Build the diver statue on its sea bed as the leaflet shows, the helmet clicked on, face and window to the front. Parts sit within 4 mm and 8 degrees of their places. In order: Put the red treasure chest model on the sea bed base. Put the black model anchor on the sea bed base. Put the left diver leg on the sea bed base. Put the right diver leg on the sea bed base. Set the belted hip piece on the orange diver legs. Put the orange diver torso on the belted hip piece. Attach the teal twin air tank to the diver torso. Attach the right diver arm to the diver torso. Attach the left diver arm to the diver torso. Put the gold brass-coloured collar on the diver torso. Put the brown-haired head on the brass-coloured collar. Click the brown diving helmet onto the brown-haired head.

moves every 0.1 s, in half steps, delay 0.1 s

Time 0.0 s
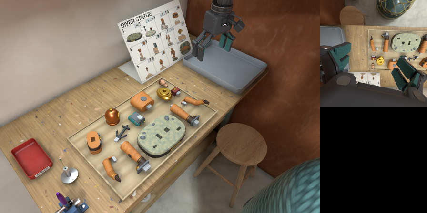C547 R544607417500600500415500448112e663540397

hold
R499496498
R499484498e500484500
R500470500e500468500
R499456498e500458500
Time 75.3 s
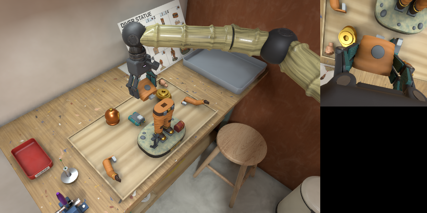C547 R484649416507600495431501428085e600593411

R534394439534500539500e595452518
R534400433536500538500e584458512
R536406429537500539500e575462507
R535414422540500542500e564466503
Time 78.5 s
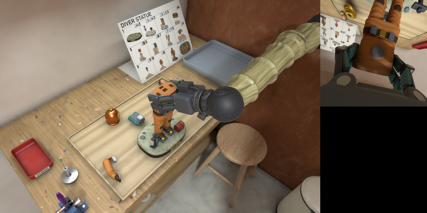C547 R503622377437547562430500428085e632583417

hold
R500498500500500500500
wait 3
R499498498500500500513
R499500498
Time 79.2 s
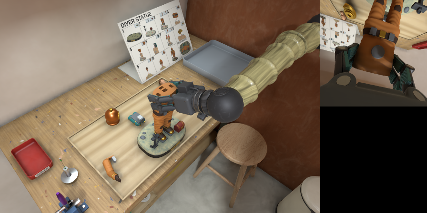C547 R503622377437546562430500428085e632583417

hold
hold
hold
hold
R506496492
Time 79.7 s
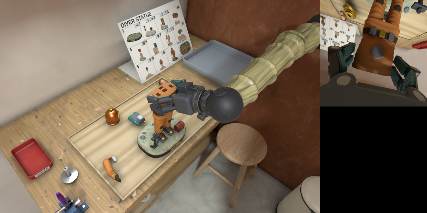C547 R502622377437546562430500428098e632583417

R514492485
R524482476
R529470472497500497495
R517450480491500489500e506468495
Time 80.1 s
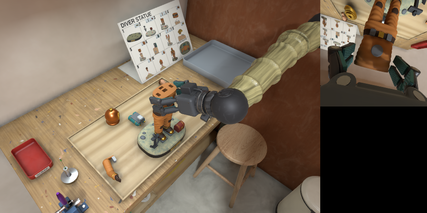C547 R505621374436546562430500428098e633582417

R500436494483500480483e503456492
R473436521475500471500e492450488
R449446542467500465485e477458488
R429474559466498464500e457478490
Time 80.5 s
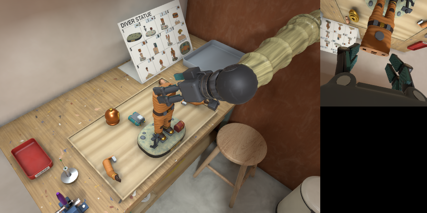C547 R506609374444561556430501428080e633573416

R420506567467498465492e440498492
R422538568468498467500e434516494
R428560563472498471500e431528494
R435582556474500473500e431540494
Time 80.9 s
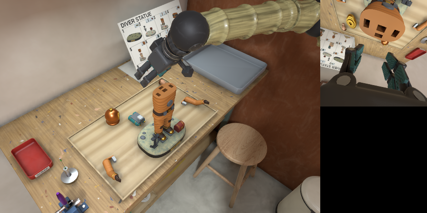C547 R490609387463586536432501427062e621571414

R444598549475500474500e430550492
R456610535475498474500
R467616523476498476500
R481620509480500477500
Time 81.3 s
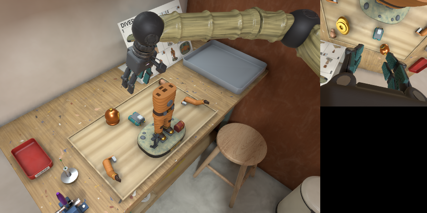C547 R477629398482597517433500426062e606581412

R492620499483500480500e459566493
R499606493487498485500
R505590490489498491500
R505560493495500494500
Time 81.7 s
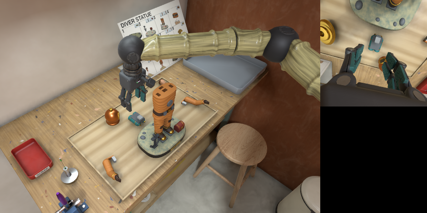C547 R475654399497600503433500426062e596594410

R502532496
R500512497
hold
R500500500
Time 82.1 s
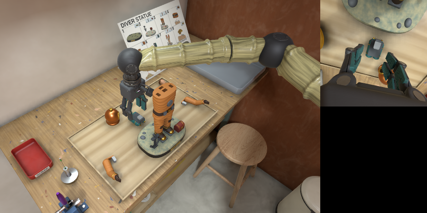C547 R475663397500600500433500426062e595598410

hold
hold
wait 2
R500504500
R499510498498500501500
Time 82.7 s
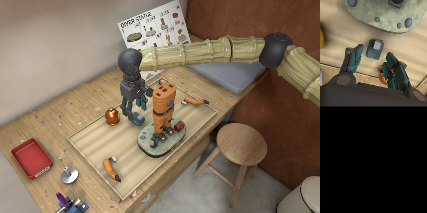C547 R475663398500600500433500426062e595598410

R499520498
R497526500
R497530500
R500528500
